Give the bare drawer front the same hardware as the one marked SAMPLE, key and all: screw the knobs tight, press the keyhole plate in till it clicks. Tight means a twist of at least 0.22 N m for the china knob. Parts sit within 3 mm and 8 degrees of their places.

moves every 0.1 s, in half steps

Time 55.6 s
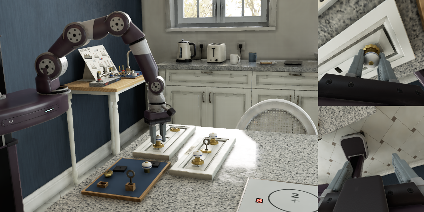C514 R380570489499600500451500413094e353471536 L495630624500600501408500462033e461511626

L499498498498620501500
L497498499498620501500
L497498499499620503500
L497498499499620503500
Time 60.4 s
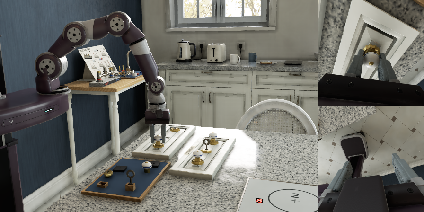C514 R380570489499600500451500413094e353471536 L495630624500600500400500502033e461511626

L497498499500486500500
L497498499500544500500
L497498499500590500500
L497498499498610501500
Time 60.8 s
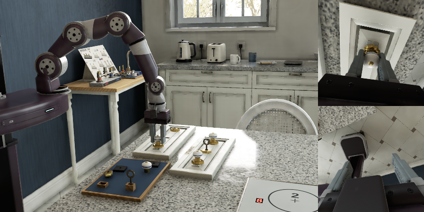C514 R380570489499600500451500413094e353471536 L495630624500600500409500542033e461511626

L497498499498612501490
L497498499500612500500
L497498499500612500500
L497498499500612500500
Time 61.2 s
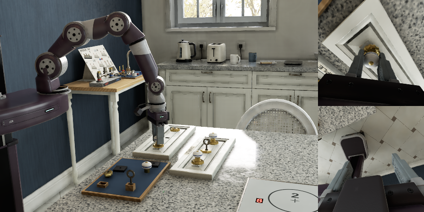C514 R380570489499600500451500413094e353471536 L495630624500600500461500592032e461511626

L498498501501612502500
L498498501501612502500
L498498501500612500500
L498498501500612500500
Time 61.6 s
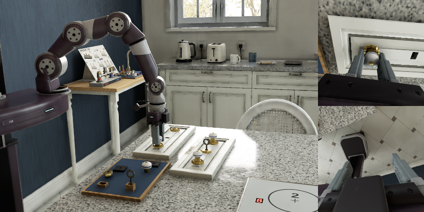C514 R380570488499600500451500413094e353471536 L495630624500600500552500585032e461512626

L498498501500610500500
L498498501498598501500
Re500502500 L498498501499584503500e507496501
L498498501501578502500
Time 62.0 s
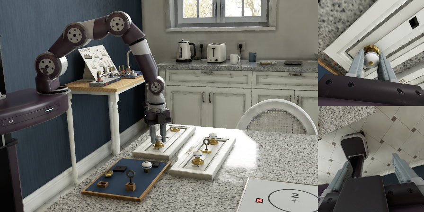C514 R380570488499600500451500413094e352471536 L495630624500600500592500538032e461511626

L498498501499578503500
L498498501498578501500
L498496501500572500500
L498496501501546502500
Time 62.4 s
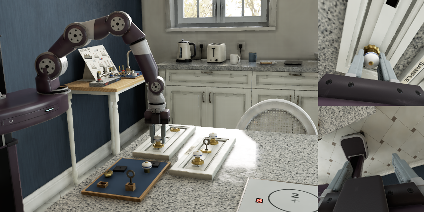C514 R380570489499600500451500413094e352471536 L495630624500600500598500480033e462511626

L498498501500520500500
hold
hold
L498498501500502500515
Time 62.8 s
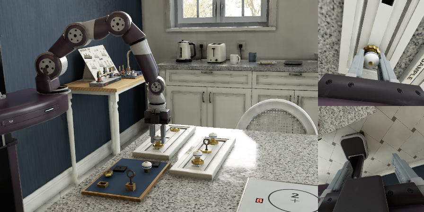C514 R380570489499600500451500413094e352471536 L495630624500600500597500477032e462511626

L498498501500502500514
hold
hold
L498494501
L498478501
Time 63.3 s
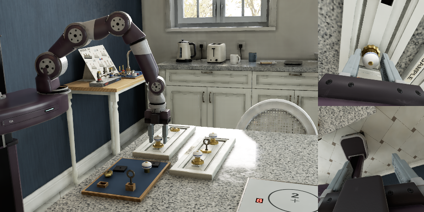C514 R380570489499600500451500413094e352471536 L495630624500600500597500476046e461511626

L496460497501500497504
L496440484505496493500
L495432469509492487500
L497452445512486476500
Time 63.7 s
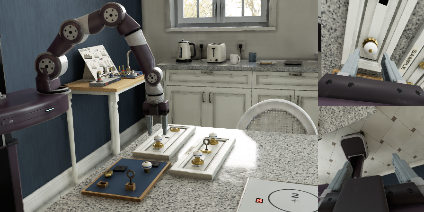C514 R380570489499600500451500413094e352471536 L495620622504600503597497478050e455501622

Re500498500 L495476424516480470500e450486431
Re500496500 L493490405509478469500e444506428
L489494394500476473500
L485496389491474482500
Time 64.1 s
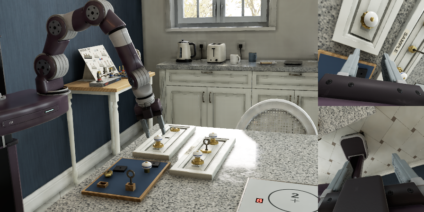C514 R380570488499600500451500413094e353471536 L493616601525596513597476493050e444501608

L482498388485474492500
L480502389481472507500
L477502391479472524500
L474510403481474534500
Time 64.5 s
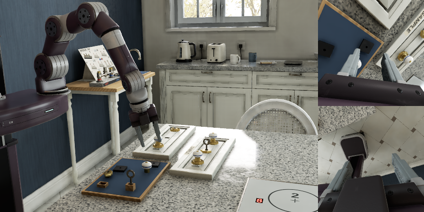C514 R380570488499600500451500413094e353471536 L488616577519598507597480515050e443503596

L478522420484480535500
L483532448488486526500
L490534476492494515500
L495526494
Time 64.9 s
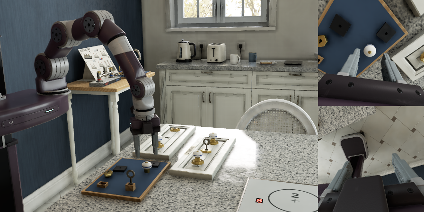C514 R380570488499600500451500413094e352471536 L485622565501600501596499526050e448511590

hold
hold
L501502502
L500512500
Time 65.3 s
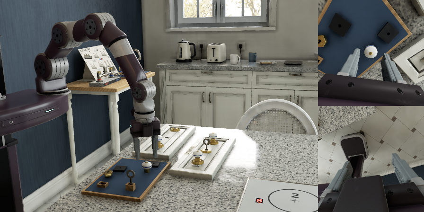C514 R380570488499600500451500413094e352471536 L485624564500600500596500526050e449512590

L500524500
L500534500
L500536500
L498532501
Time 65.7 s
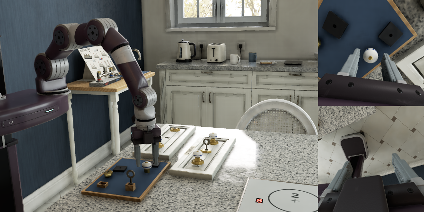C514 R380570488499600500451500413094e353471536 L485630564499600500596500526050e451517589

L498522501
hold
L496502502
hold
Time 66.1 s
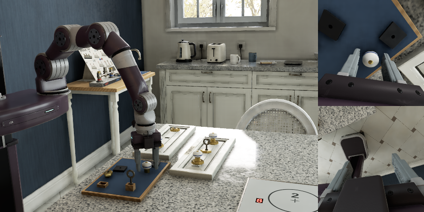C514 R380570488499600500451500413094e352471536 L485633564500600500596500526050e452520588

hold
L499498503500500500478
hold
hold
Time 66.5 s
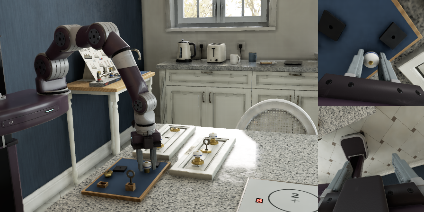C514 R380570488499600500451500413094e353471536 L485633564500600500596500526033e452520588

hold
L500496500
L500482500500500500494
L498468501
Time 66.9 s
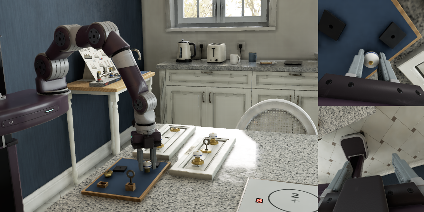C514 R380570488499600500451500413094e352471536 L485632564500600500596500526033e451519588

L497462504
L499466503
L500480500
hold
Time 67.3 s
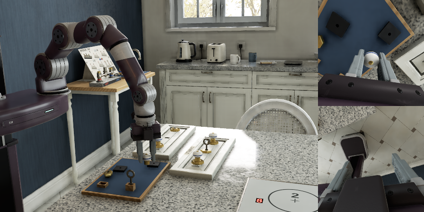C514 R380570488499600500451500413094e352471536 L485626564500600500596500526033e450514590

hold
L499498503
L499494503
L497476504500496500500
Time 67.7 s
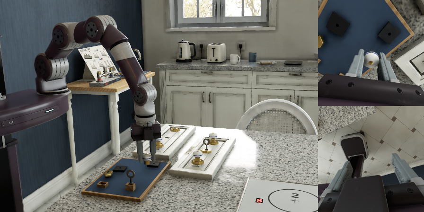C514 R380570488499600500451500413094e352471536 L485626564499600500596500526033e450514590

L500458509500492500500
L505446524500474500500
L508444543500452500500
L514460560500430500500
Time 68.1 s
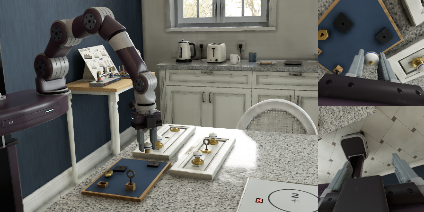C514 R380570488499600500451500413094e353471536 L486617567500600500592500540033e447506594

L516482572500414500500
L519494578502408499500
L519496578502408499500
L516498577502410499500
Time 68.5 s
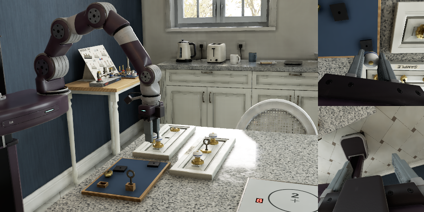C514 R380570488499600500451500413094e353471536 L491613585500600500542500591033e449503604

L516500577500410500500
L517498579500408500500
L517498579502408499500
L516498577502410499500
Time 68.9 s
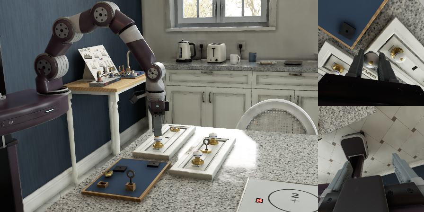C514 R380570489499600500451500413094e353471536 L495613601500600499475500597033e452502613

L518498576502408499500
L518498576502408499500
L516498577502410499500
L516498577502410499500
